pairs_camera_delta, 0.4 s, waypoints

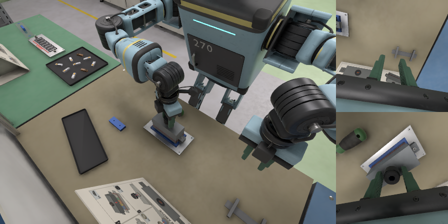R 0 29 684, 0 63 78, 43 71 -56, 43. L 217 121 453, 1 62 78, 75 51 -42, 33. Base. Camera 1504, -1 -62 -78

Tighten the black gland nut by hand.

R: position x=+0 y=+0 z=+0 rotation rx=+0.3 ry=-32.3 rz=-40.1 | L: position x=+0 y=+0 z=+0 rotation rx=-0.1 ry=+0.0 rz=+0.1 | base forward=+0 left=+0 turn_left=+0.0
